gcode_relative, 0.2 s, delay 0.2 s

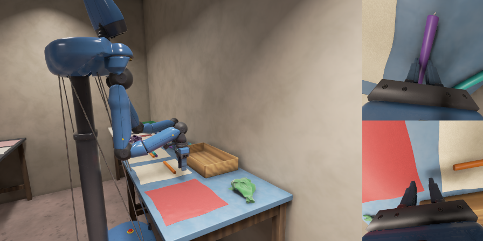R 368 -240 84, 0 0 -100, -4 100 0, 32. L 523 310 17, 0 0 -100, 97 26 0, 20. Base. Camera -22 -1254 541, 36 92 -17, 93 -37 -4

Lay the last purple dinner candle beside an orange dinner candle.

T2 G91 G1 X-17.7 Y-6.2 Z12.6 A0.1 B0.0 C-1.3 S16.7
